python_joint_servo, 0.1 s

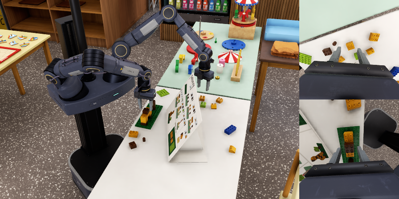R joints -24 70 33 92 -59 57 -33, 357 144 101, 1 0 -100, -84 -54 0, 52. L joints 52 41 12 83 -31 47 -104, 407 548 87, 0 0 -100, 99 17 0, 52. Torso joints 550. Base. Camera 1469 -619 1118, -66 47 -58, 61 79 -5
right.servo_j([-0.418, 1.222, 0.579, 1.604, -1.037, 0.999, -0.575])
right.gripper.move(0.052)
left.servo_j([0.903, 0.708, 0.212, 1.442, -0.546, 0.826, -1.821])
left.gripper.move(0.052)
torso.move(0.550)
base.move(0.000, 0.000, 0.000)

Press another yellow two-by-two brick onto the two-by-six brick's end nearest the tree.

right.servo_j([-0.337, 1.166, 0.615, 1.634, -1.027, 1.034, -0.758])
left.servo_j([0.902, 0.708, 0.212, 1.442, -0.546, 0.826, -1.820])
